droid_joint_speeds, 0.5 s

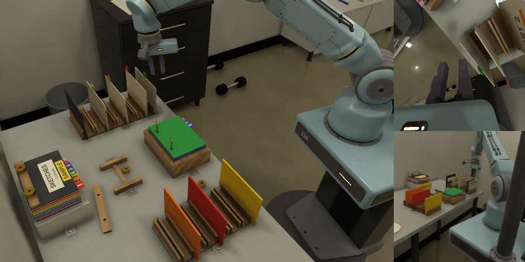R joints 33 52 -12 69 -7 83 35, 549 -367 930, -5 18 -98, 96 -28 -10, 19. Torso joints 518. Base. Camera 806 508 1507, -32 -67 -67, -92 39 5

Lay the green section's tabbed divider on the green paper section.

[-0.12, -0.07, -0.06, 0.11, -0.19, -0.78, -0.23, 0.74, 0.000, 0.000, 0.000, 0.000]
